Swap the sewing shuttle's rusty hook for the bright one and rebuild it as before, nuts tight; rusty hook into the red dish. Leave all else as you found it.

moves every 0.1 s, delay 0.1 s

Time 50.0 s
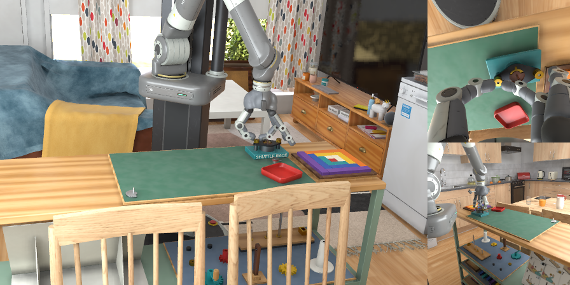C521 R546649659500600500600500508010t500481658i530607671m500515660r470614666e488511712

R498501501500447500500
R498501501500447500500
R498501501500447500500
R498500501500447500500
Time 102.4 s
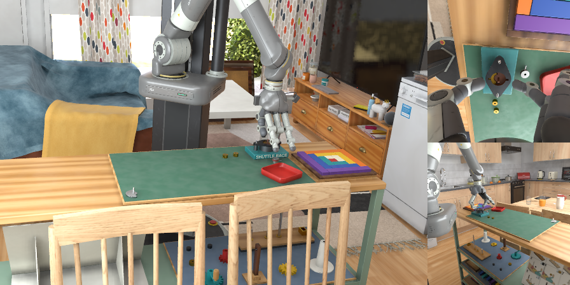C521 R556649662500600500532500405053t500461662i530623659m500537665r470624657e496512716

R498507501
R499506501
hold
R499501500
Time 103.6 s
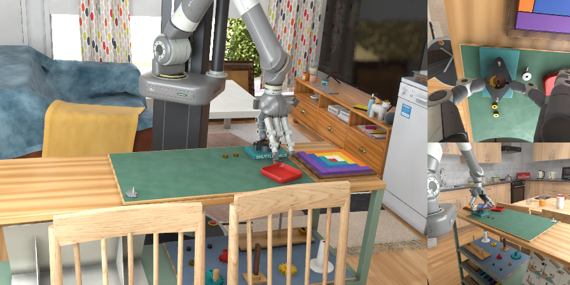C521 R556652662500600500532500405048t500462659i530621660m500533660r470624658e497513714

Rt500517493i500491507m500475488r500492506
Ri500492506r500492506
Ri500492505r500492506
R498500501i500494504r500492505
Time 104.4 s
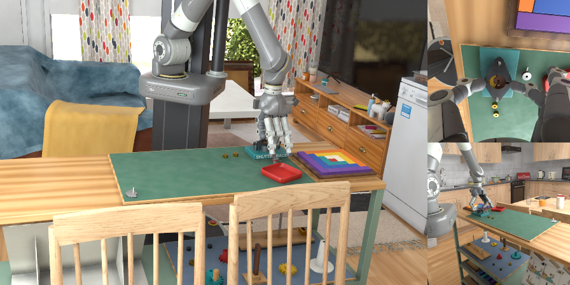C521 R555652662500600500532500405048t500462660i530604672m500533660r470604672e497513714

Ri500495502r500494503
Ri500496502r500494502
R498499501i500495502r500495502
R498497501
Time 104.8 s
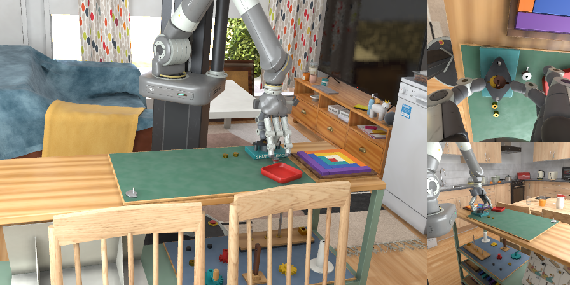C521 R555652662500600500532500405048t500462660i530599675m500533660r470598675e497513714

R498495501
R498494501
R499495501
R499495501
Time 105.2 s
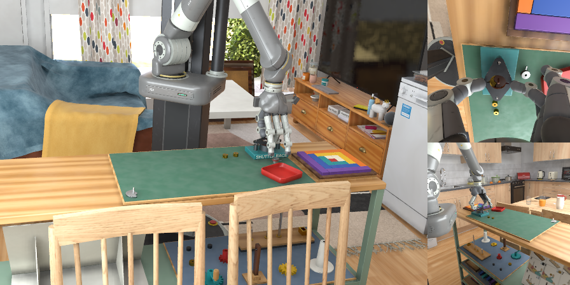C521 R555650662500600500532500405048t500462660i530595676m500533660r470594676e496512715

hold
R498498500
hold
hold
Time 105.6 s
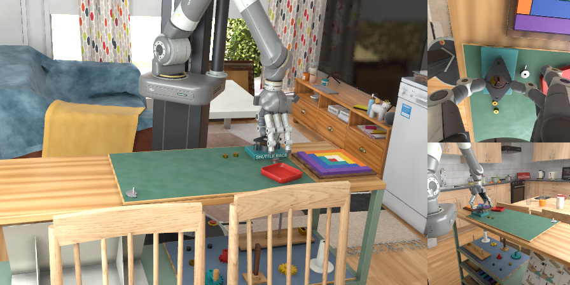C521 R555649662500600500532500405048t500462660i530595676m500533660r470594676e496512715

hold
R499497501
R499494501
R498490501
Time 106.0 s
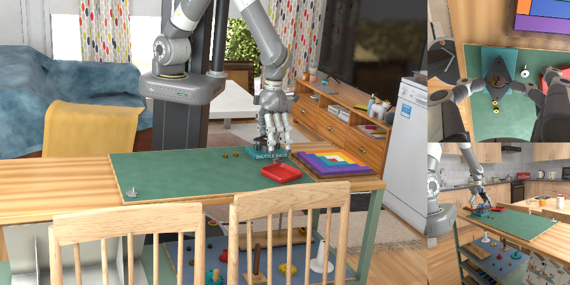C521 R556648662500600500532500405048t500462660i530595676m500533660r470594676e496512716

R497489499
R493491493500502500500
R488496485499504499500
R480501473498506499500
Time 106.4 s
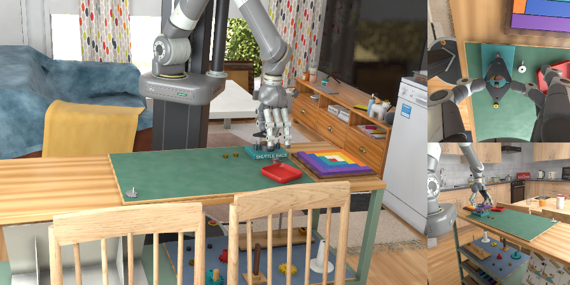C521 R554644660500600499530499405048t500462660i530595676m500533660r470594676e494510717

R472504463498508499500
R469510458498510499500
R468517457497510499500
R471522461497509500500
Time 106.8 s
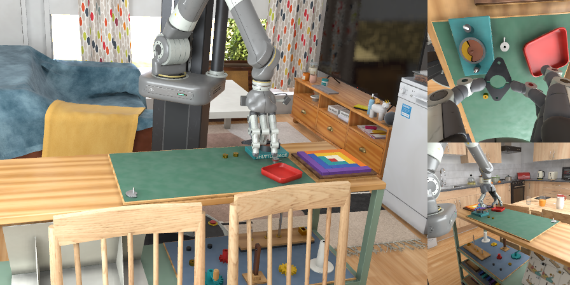C521 R543647643501600496517496402048t500462660i530595676m500533660r470594676e492512711

R475524467497507500500
R481523477497505500500
R487519486498504500500
R494514494
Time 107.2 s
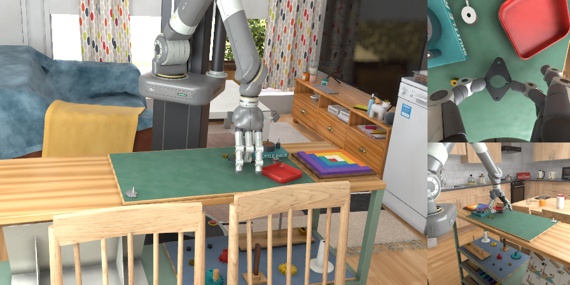C521 R534657629500600493508493401048t500462660i530595676m500533660r470594676e492518701

R498511499
R499508501
R499505501
hold
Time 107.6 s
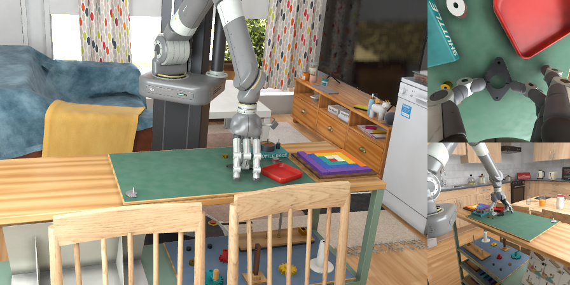C521 R533661628500600492506492401048t500462660i530595676m500533660r470594676e494521698

hold
Rt500513495m500481492
R498500501t500505499m500493498
Rt500499501m500501500
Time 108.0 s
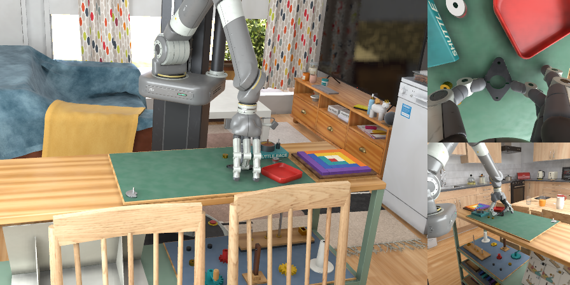C521 R533661628500600492506492401048t500462660i530595676m500533660r470594676e494521698

R499499500t500498503m500502501
R499499500t500496506m500504503
R498498501t500497505i500507497m500506507r500507497
R498496501t500499501i500516491r500516492e516510498
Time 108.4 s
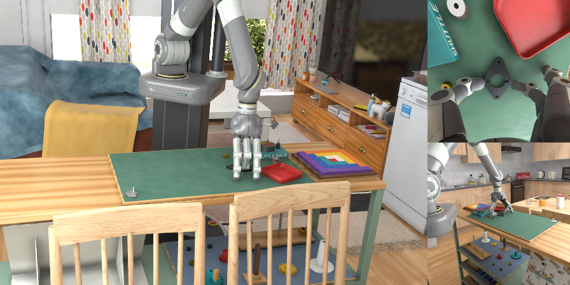C521 R533661628500600492507492401052t500460664i530595676m500535662r470595676e494521698

R499494502t500502498i500529481m500495497r500529481e516509499
R503488507t500515492m500488494e515505503
R508481514t500514493
R516475526t500510494m500491498
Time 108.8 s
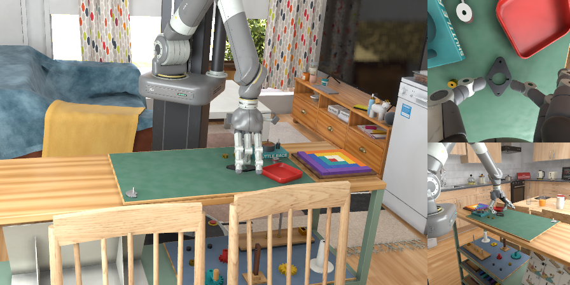C521 R534656630500600492507492401042t500465662i530622659m500531661r470621660e493519701

R524473537501500500500i500501499m500488499
R530476544m500495500
R531483546501500500500t500501501m500495500
R528493542t500506501m500497500
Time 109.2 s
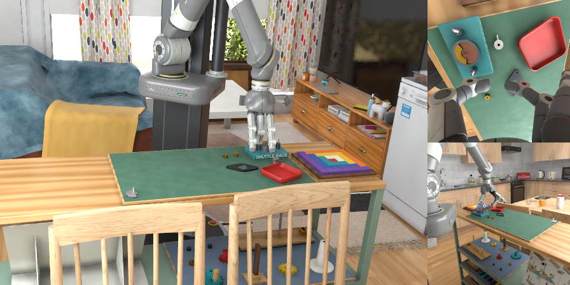C521 R544646644501600492506492400026t500472657i530624657m500521660r470624657e493512713

R523500536t500505501
R516503525t500505500
R509504516501500500500t500504500
R503504507t500500499m500498499
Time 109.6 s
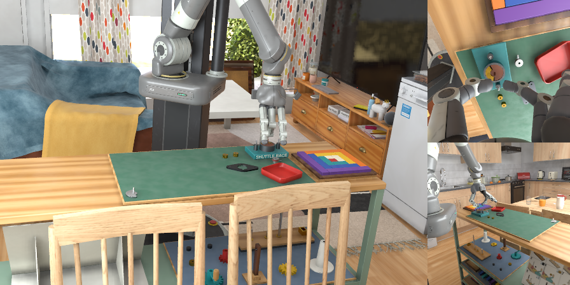C521 R555645661500600493506493400018t500477658i530624657m500518660r470624657e495509721

R499504502t500503498i500496503m500493497r500497503
Rt500500499i500500499m500499499r500501500
Rt500504499i500497502m500495498r500497503
Rt500502501i500503498m500503502r500501499
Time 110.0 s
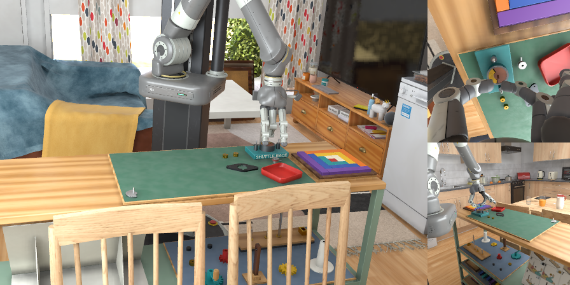C521 R555646662500600493506493400013t500479657i530622659m500514658r470624658e496510721

Ri500502499r500501499
Rm500504502
hold
R499501500
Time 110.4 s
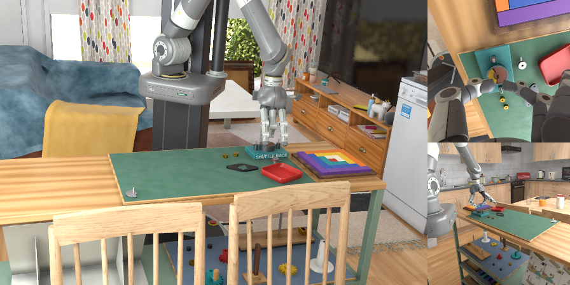C521 R555646662500600494506494400013t500480658i530624657m500517660r470624657e496510721

R499504499
R499508499
R499510499
R499511499
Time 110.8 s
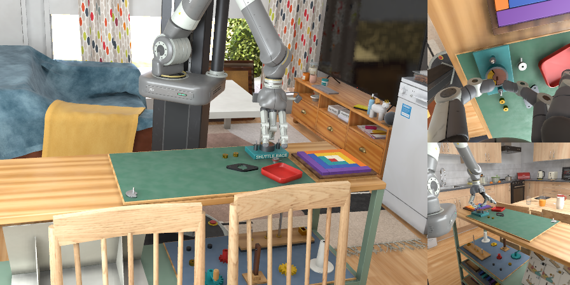C521 R556648661500600493506493400014t500480658i530624657m500517660r470624657e497511720

R499510500
R499509501
R499506501
R498503501
